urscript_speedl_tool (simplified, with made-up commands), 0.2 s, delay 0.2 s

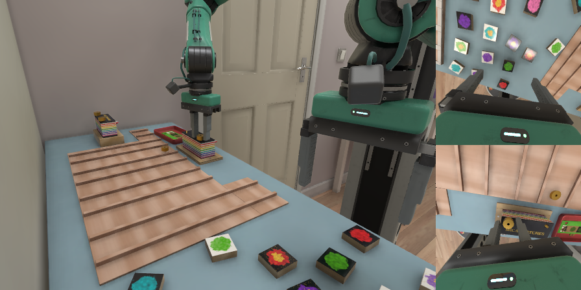R -49 229 712, -1 100 0, -79 0 61, 34. L 169 167 283, 0 100 0, -71 0 70, 110. Base. Camera 304, 0 34 94, 100 0 0

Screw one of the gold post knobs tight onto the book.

right: speedl(in_tool([0.002, -0.001, 0.000, -0.01, -0.01, 2.16]), a=5)
right: rq_move(209)
left: speedl(in_tool([0.000, 0.000, 0.000, 0.00, 0.00, 0.00]), a=5)
left: rq_move(0)
set_base([0.000, 0.000, 0.00])
